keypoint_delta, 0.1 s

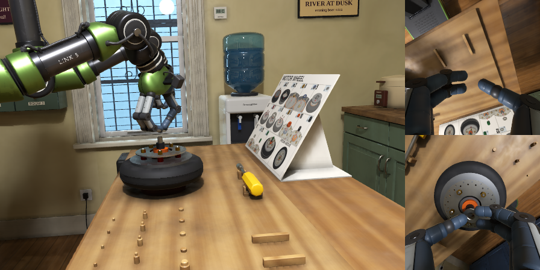R -105 131 773, 0 100 -1, -61 0 -79, 11, tips 0 -17 129, 12 11 131, -12 12 130. L -138 116 1153, 0 100 0, 42 0 91, 16, tips 0 17 129, 12 -16 131, -12 -16 131. Base. Camera 284, -1 18 98, 100 4 0

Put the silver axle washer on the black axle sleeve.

R498506509493499493507499510t500504498i500496498m500499500 L500500500502500504498500496t500500500i500500500m500501500 B500500500
